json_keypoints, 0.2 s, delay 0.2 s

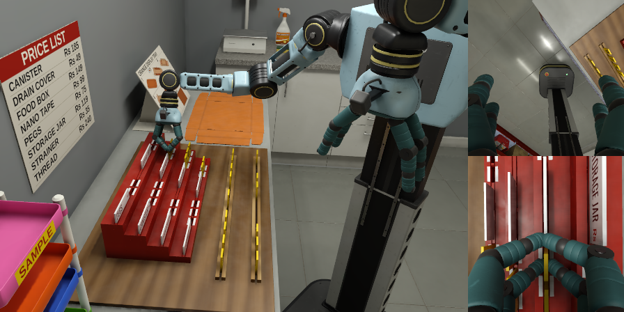R 364 -587 142, 30 25 -92, 64 -77 0, 0, tips 19 -7 126, 19 3 124, -19 7 130, -19 -7 130. L 539 133 492, 0 0 -100, 0 -100 0, 112, tips 19 66 131, 19 -66 131, -19 -66 131, -19 66 131. Base. Camera 1027 304 774, -64 -57 -51, -68 73 4
{"right": {"points": [328.0, -617.7, 251.9, 357.5, -579.7, 141.5, 370.3, -595.0, 141.5], "thumb": [18.6, -6.6, 126.5], "index": [18.6, 2.8, 124.2], "middle": [-18.6, 7.1, 129.9], "ring": [-18.6, -7.2, 130.1]}, "left": {"points": [539.0, 133.2, 611.5, 538.7, 67.5, 491.5, 538.8, 199.2, 491.6], "thumb": [18.6, 66.1, 131.0], "index": [18.6, -66.1, 131.1], "middle": [-18.6, -66.1, 131.0], "ring": [-18.6, 66.1, 131.0]}, "base": [0.0, 0.0, 0.000]}

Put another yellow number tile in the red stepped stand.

{"right": {"points": [327.9, -618.2, 260.0, 347.4, -568.3, 149.7, 380.2, -607.3, 149.6], "thumb": [18.6, -23.9, 131.6], "index": [18.6, 23.8, 130.2], "middle": [-18.6, 18.3, 130.9], "ring": [-18.6, -18.0, 131.1]}, "left": {"points": [539.1, 133.0, 611.5, 538.8, 67.3, 491.5, 538.9, 199.0, 491.6]}, "base": [-0.2, 0.0, 0.000]}
